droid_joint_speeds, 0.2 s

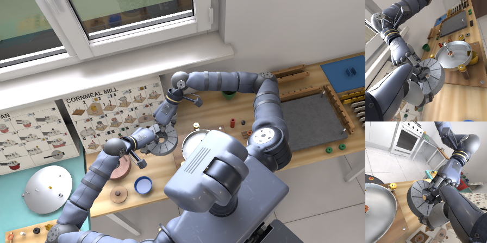R joints 56 49 -60 104 103 -69 -53, 458 -128 198, -1 10 -100, -11 99 10, 19, tips 15 23 124, 15 70 126, 6 45 63, -10 43 56, -22 42 51. L joints 66 32 -77 109 79 -55 -12, 446 -31 198, 2 -10 -100, -12 99 -10, 19, tips 15 -23 124, 15 -69 125, 6 -45 63, -10 -43 56, -22 -42 51. Torso joints 749. Base. Camera -67 146 1307, 40 -27 -88, -68 -73 -9

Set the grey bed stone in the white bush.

[0.06, 0.39, 0.10, 0.36, 0.26, -0.10, 0.00, 0.96, 0.005, 0.037, -0.016, 0.005, -0.037, -0.015, 0.000, 0.000, 0.000, 0.000, 0.000, 0.000, 0.000, 0.000, 0.000, 0.14, -0.17, 0.02, 0.31, -0.26, -0.17, 0.66, 0.96, 0.000, 0.000, 0.000, 0.000, 0.000, 0.000, 0.000, 0.000, 0.000, 0.000, 0.000, 0.000, 0.000, 0.000, 0.000, 0.000, 0.000, 0.000, 0.00]
